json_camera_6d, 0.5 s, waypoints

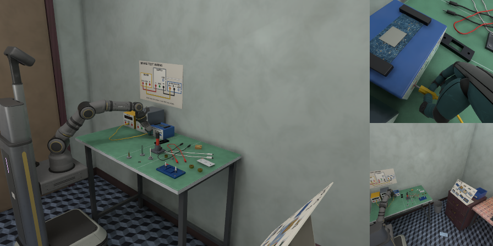R -246 75 1826, -7 63 77, 63 63 -46, 0, tips 15 29 90, 16 46 91, 6 38 53. Base. Camera 649, 2 -95 -30
{"arm": {"position": [-0.246, 0.075, 1.826], "rotation": [0.771, -0.458, 0.444, 0.634, 0.625, -0.456], "gripper": 0.000, "thumb": [0.015, 0.029, 0.090], "index": [0.016, 0.046, 0.091], "middle": [0.006, 0.038, 0.053]}, "base": [0.000, 0.000, 0.000]}

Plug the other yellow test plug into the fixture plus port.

{"arm": {"position": [-0.235, 0.070, 1.838], "rotation": [0.771, -0.457, 0.444, 0.634, 0.625, -0.456], "gripper": 0.000, "thumb": [0.018, 0.042, 0.084], "index": [0.018, 0.033, 0.083], "middle": [0.006, 0.038, 0.053]}, "base": [0.000, 0.000, 0.000]}
